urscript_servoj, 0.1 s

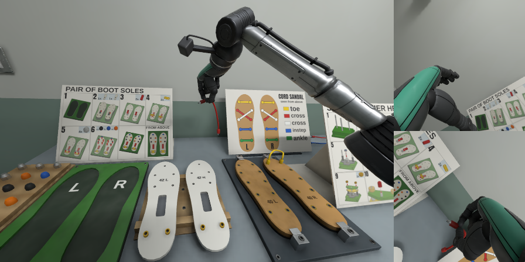R joints 123 28 -68 77 65 -87 27, 678 -110 238, 18 -12 -98, 95 26 15, 0, tips 16 38 106, 19 53 108, 7 45 63, -10 43 56, -22 42 51. L joints 149 65 -64 117 67 -85 48, 474 236 454, 76 1 -66, -66 0 -76, 96, tips 15 12 123, 21 -106 124, 4 -106 125, -13 -107 122, -28 -104 102. Torso joints 114. Base. Head -8 6. Camera 236 -13 326, 91 -14 -40, -13 -99 4
servoj([2.1508, 0.4925, -1.1934, 1.3394, 1.1338, -1.5112, 0.4738]) # right
rq_move(255) # right
set_thumb([0.016, 0.038, 0.106]) # right
set_index([0.019, 0.053, 0.108]) # right
set_middle([0.007, 0.045, 0.063]) # right
set_ring([-0.010, 0.043, 0.056]) # right
set_little([-0.022, 0.042, 0.051]) # right
servoj([2.6045, 1.1341, -1.1091, 2.0358, 1.1727, -1.4809, 0.8457]) # left
rq_move(0) # left
set_thumb([0.015, 0.012, 0.123]) # left
set_index([0.021, -0.106, 0.124]) # left
set_middle([0.004, -0.106, 0.125]) # left
set_ring([-0.013, -0.107, 0.122]) # left
set_little([-0.028, -0.104, 0.102]) # left
set_torso([0.114])
set_base([0.000, 0.000, 0.0000])
set_head([-0.1407, 0.0983])

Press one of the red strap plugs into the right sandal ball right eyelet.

servoj([2.2174, 0.5039, -1.2268, 1.3835, 1.1452, -1.5260, 0.4074]) # right
set_thumb([0.018, 0.046, 0.102]) # right
set_index([0.021, 0.044, 0.103]) # right
set_ring([-0.010, 0.043, 0.055]) # right
servoj([2.6051, 1.1333, -1.1088, 2.0351, 1.1728, -1.4814, 0.8454]) # left
set_head([-0.1396, 0.0987])
